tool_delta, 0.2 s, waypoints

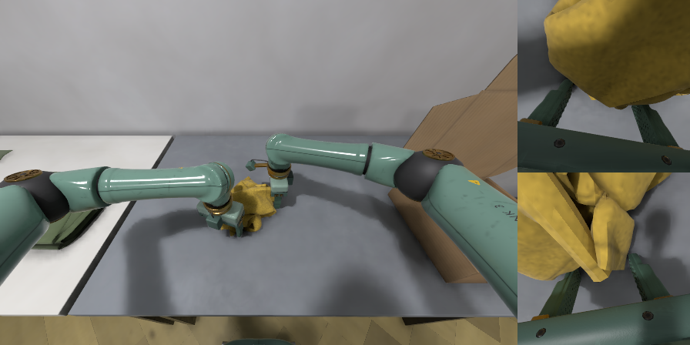R 60 484 364, 1 100 0, -1 0 100, 61. L -97 481 247, 1 100 0, 94 -1 -33, 75. Base. Head 0 45. Camera 496, 0 71 71, 100 0 0

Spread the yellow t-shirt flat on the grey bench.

R501500506500500499501 L500500502499500500500 B500500500 E504499
